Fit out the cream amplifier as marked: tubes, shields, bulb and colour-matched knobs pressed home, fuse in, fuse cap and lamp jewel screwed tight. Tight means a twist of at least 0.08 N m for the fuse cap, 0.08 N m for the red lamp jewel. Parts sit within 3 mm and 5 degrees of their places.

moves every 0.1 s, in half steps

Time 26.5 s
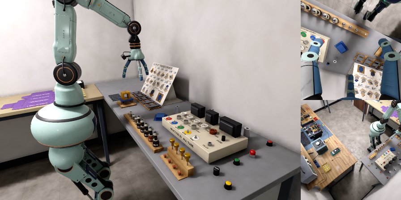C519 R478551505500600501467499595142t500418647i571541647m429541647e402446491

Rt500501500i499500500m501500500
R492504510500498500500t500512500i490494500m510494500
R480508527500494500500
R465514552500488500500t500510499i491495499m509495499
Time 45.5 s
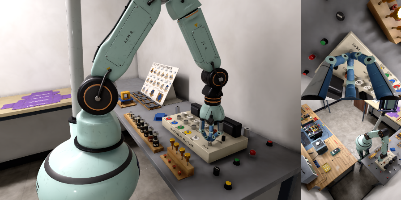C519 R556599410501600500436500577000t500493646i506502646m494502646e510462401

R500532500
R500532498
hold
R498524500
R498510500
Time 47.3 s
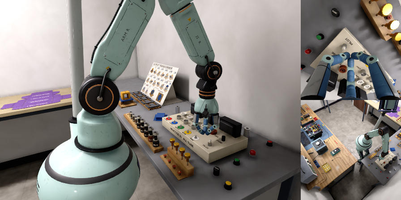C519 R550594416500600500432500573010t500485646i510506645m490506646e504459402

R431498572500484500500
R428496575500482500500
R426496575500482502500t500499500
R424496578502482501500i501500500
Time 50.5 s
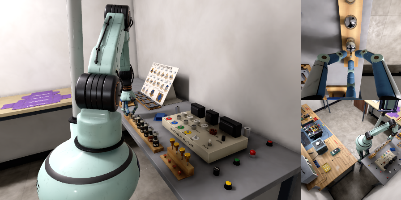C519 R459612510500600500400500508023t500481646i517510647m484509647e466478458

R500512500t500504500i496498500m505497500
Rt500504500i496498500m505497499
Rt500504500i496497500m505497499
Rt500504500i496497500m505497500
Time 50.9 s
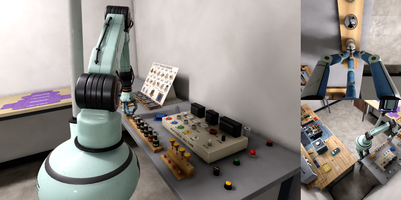C519 R459613510500600500400500508011t500486646i513507647m490506646e466479459

Rt500504500i495497500
Rt500504500i495498500m504498500
Rt500504500i495498500m505497500
Rt500501500i498499499m502499499
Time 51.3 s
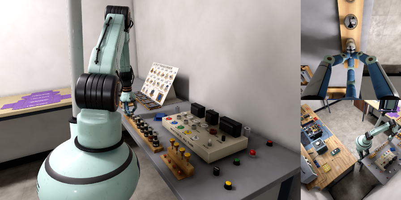C519 R459613510500600500400500508004t500489647i509505648m493504648e466479459

R500498500t500503498i495496496m505497496
R500480500t500505497i492495495m507496495
R503456497i493496496
R514430488500502500500
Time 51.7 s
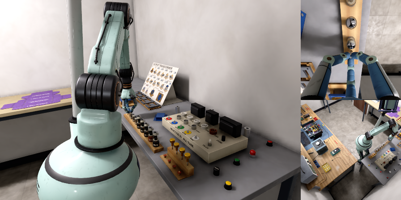C519 R459606510500600500400500508002t500490646i508505646m493504646e466476456

R527416477500504500500
R548422460500506500500
R565438445498506500500
R577456436498508500500
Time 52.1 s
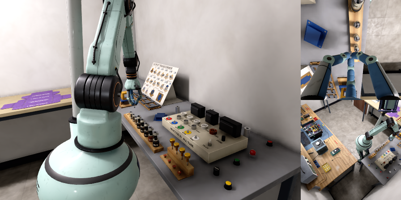C519 R471590501499600500401499512002t500490646i508505646m493504646e471464443

R581474433498508500500
R584484430500508498500
R586490430500510498500
R588494429498510499500
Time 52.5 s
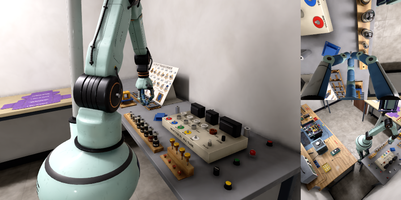C519 R489587486500600501402499519002t500490646i508505646m493504646e478458431

R587496428498508499500
R586498430498508500500
R584498430500510500500
R584498430500510498500
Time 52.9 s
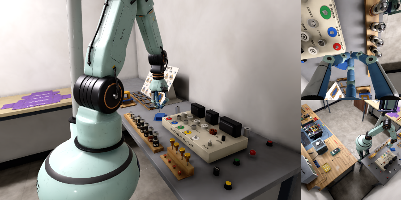C519 R508586470499600501403499526002t500490646i508505646m493504646e484456421

R586496430500508498500
R586498430498508499500
R586498432498508499500
R586498432498508499500
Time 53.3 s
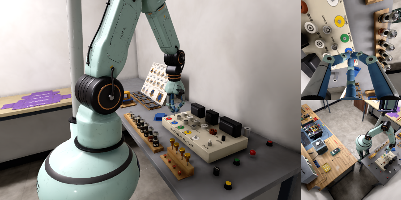C519 R527586455499600501405499531002t500490646i508505646m493504646e489455415

R586498430500510498500
R588500429500510498500i494495496
R588500429498508499500
R588502429498508499500
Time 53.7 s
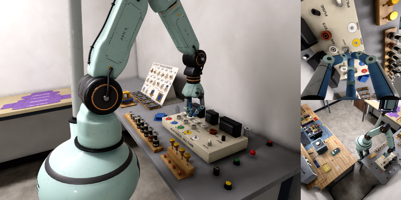C519 R546586440499600501407499538002t500490646i508504646m494504646e496456410

R586504432498510499500
R586506432500510498500
R585510432500508498500
R580516438498508499500
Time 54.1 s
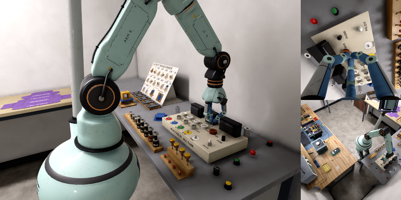C519 R564587425500600501410500544002t500490646i508504646m494504646e505460406

R569520446498506500500
R545524465500504500500
R522526482
R507516494
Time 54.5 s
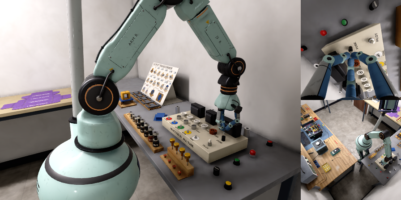C519 R572593418499600501412499547002t500490646i508504646m494504646e514466404

R502506500
Rt500506497i495496497m505496497
hold
hold
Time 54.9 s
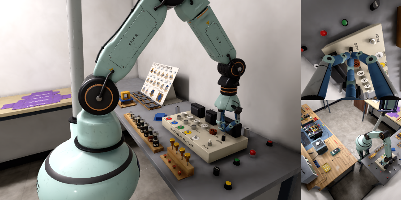C519 R573593418500600500411500546002t500490646i508504646m493503646e514466404

R499504502
R499508504
R501508504
R500506502
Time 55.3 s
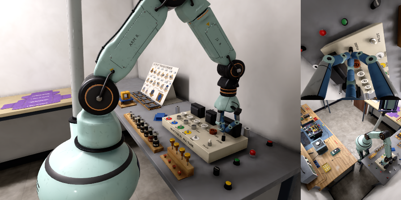C519 R572594419500600500411500546002t500490646i508504646m493503646e515467404

R500506500
R500508500
R500508500
R500506500
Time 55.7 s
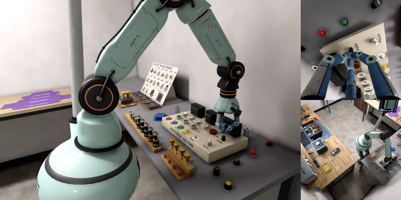C519 R572596419500600500411500546002t500490646i508504646m493503646e516468404

R500504500
hold
hold
hold
R500508500
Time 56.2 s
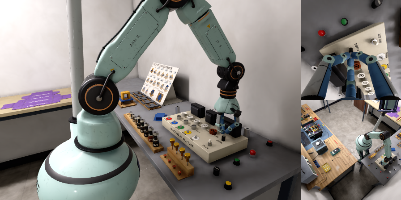C519 R572596419500600500411500547002t500490646i508504646m493503646e516468404

R500514500
R500516500
R500512500
hold
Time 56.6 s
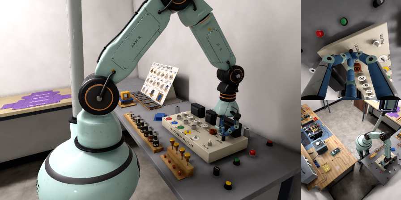C519 R572599419500600500411500547002t500490646i508504646m493503646e518469405

R500502500
hold
hold
hold
Rt500503499i497498499m503499499
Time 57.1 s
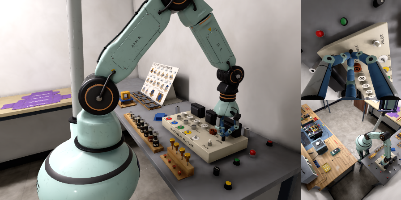C519 R572599419500600500411500547002t500490646i508504646m493503646e518469405

Rt500499500i499500500m501500500
Rt500498500i502501500m498501500
Rt500496500i504502500m496502500
Rt500493499i506504499m492505499
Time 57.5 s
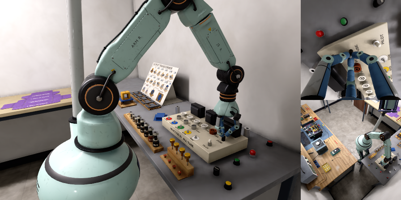C519 R572599419500600500411500547007t500487646i510505647m491505647e518469405

Rt500495500m493504500
Ri503502500
hold
hold
hold
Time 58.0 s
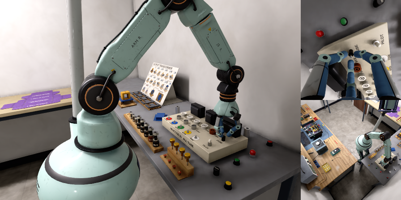C519 R572599419500600500411500547019t500482646i515509646m485509647e518469405

R507500496
R515498492
R514498497
R509500504
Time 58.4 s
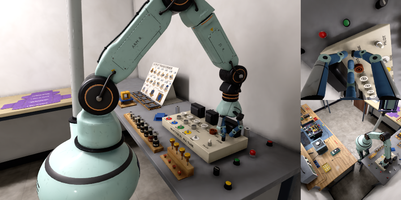C519 R575599418500600500411500547019t500482646i515509646m485509647e519470404

hold
hold
hold
hold
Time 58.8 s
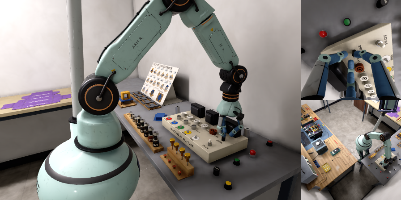C519 R575599418500600500411500546019t500482646i515509646m485509647e519470405

R497500497
R495500495
R489500498
R486500503
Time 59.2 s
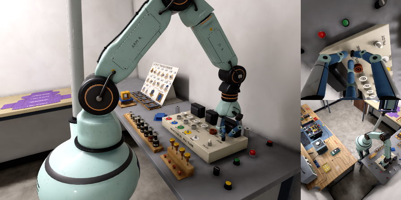C519 R573599418500600500411500547019t500482646i515509646m485509647e518470404

R488500503
hold
hold
hold
R510500498
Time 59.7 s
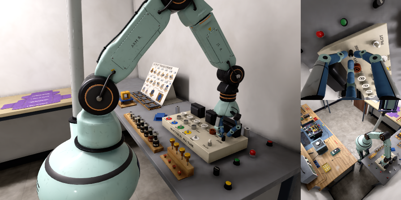C519 R572599418500600500411500547019t500482646i515509646m485509647e518469405

R519500493
R516500498
R507500504
R503500505
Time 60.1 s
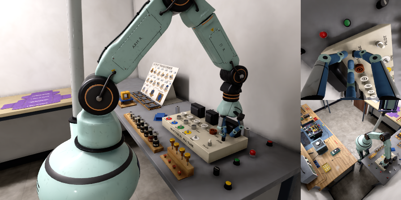C519 R575599418500600500411500547019t500482646i515509646m485509647e519470405

hold
hold
hold
R497500497
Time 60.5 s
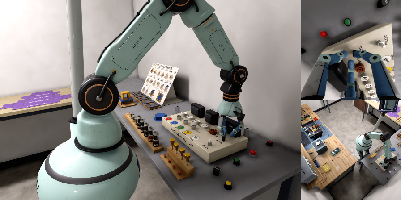C519 R575599418500600500411500546019t500482646i515509646m485509647e519471405

R494500493
R489500498
R482500504
R487500505
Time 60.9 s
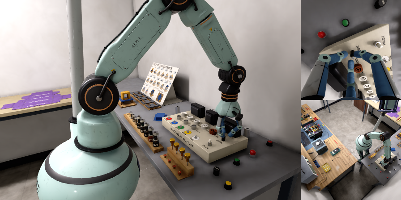C519 R573599418500600500411500547019t500482646i515509646m485509647e518470405

hold
hold
R500500500
R500500500
R509500496
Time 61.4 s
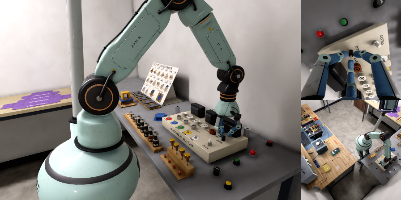C519 R573599418500600500411500546019t500482646i515509646m485509647e518469405

R519500493
R516500498
R508500506
hold
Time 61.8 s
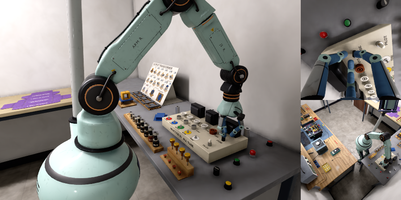C519 R575599418500600500411500547019t500482646i515509646m485509647e519471405

hold
hold
hold
R499500496
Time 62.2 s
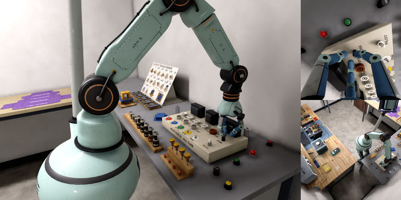C519 R575599418500600500411500546019t500482646i515509646m485509647e519471405

R496500493
R487500497
R481500505
R485500506
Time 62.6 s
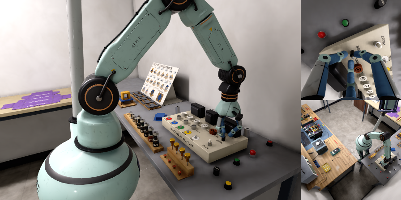C519 R573599418500600500411500547019t500482646i515509646m485509647e518469405

hold
hold
hold
R500484500t500491500i508505500m492505500
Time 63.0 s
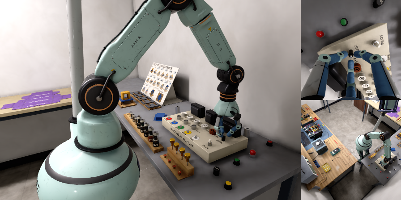C519 R572599418500600500411500546020t500482646i515509646m484509647e518469405

R504464499500502500500
R517448494500510498500
R534444486500520500500
R558452476500534500500
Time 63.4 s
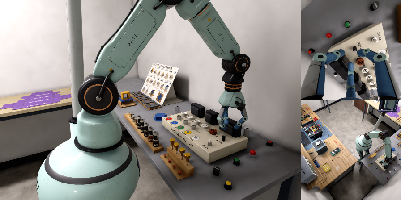C519 R578588416500600500417500556037t500473646i523513647m477513647e514466403

R576472467500546500500
R582500466498550500500
R577524469498546500500
R562552475500536500500
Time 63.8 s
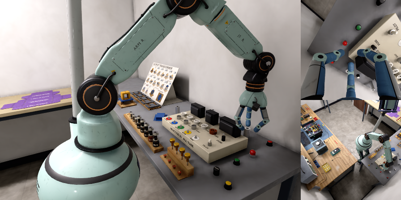C519 R595589409500600500441500581038t500473646i523513647m477513647e523473400

R545574481500526498500
R526578490500516498500
R514570497
R504552499500502498500
